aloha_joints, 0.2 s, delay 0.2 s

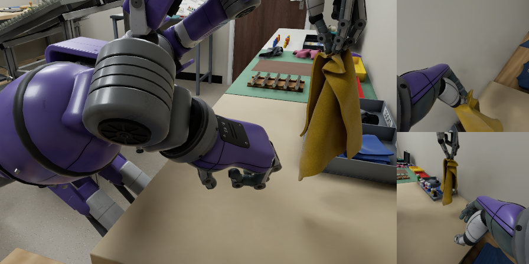R joints 120 82 -57 77 124 -91 -19, 465 -418 203, -14 40 -90, 86 50 9, 40, tips 15 19 125, 24 74 125, 6 74 125, -10 40 66. L joints 158 -10 -80 53 81 -74 43, 576 -205 348, 21 -10 -97, -88 42 -23, 0, tips 10 -36 125, 18 -49 125, 1 -51 125, -10 -43 56. Torso joints 301. Base. Camera 544 -778 455, -30 84 -45, 94 33 0
[2.751, -0.168, -1.401, 0.929, 1.418, -1.292, 0.750, 0.00, 0.010, -0.036, 0.125, 0.018, -0.049, 0.125, 0.001, -0.051, 0.125, -0.010, -0.043, 0.056, 2.087, 1.431, -0.999, 1.339, 2.167, -1.584, -0.330, 0.42, 0.015, 0.019, 0.125, 0.024, 0.074, 0.125, 0.006, 0.074, 0.125, -0.010, 0.040, 0.066, 0.301, 0.000, 0.000, 0.000]

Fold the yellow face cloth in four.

[2.748, -0.245, -1.394, 0.770, 1.429, -1.296, 0.670, 0.00, 0.018, -0.066, 0.111, 0.019, -0.036, 0.119, 0.005, -0.039, 0.118, -0.010, -0.042, 0.056, 2.086, 1.431, -1.000, 1.340, 2.168, -1.583, -0.330, 0.42, 0.015, 0.019, 0.125, 0.024, 0.074, 0.126, 0.006, 0.075, 0.125, -0.010, 0.040, 0.066, 0.301, 0.000, 0.000, 0.000]
